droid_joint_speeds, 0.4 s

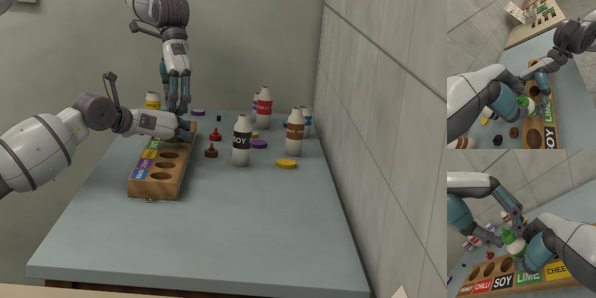R joints 38 12 -39 118 15 -51 77, 613 190 81, 9 88 -47, 99 -10 0, 40, tips 22 26 153, 34 86 154, 9 88 154. L joints 120 67 -103 122 86 -45 0, 611 194 149, -1 2 -100, -57 82 2, 26, tips 21 -34 153, 34 -80 155, 9 -80 154. Torso joints 455. Base. Camera 1040 -1432 554, -17 94 -29, 98 20 7

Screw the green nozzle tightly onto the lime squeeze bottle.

[0.00, 0.00, 0.00, 0.00, 0.00, 0.00, 0.00, 0.79, 0.002, -0.003, 0.000, 0.000, 0.000, 0.000, 0.000, 0.000, 0.000, -0.18, -0.17, 0.23, -0.38, 1.02, -0.43, -1.83, 0.91, 0.000, 0.000, 0.000, 0.000, 0.000, 0.000, 0.000, 0.000, 0.000, 0.000, 0.000, 0.000, 0.000]
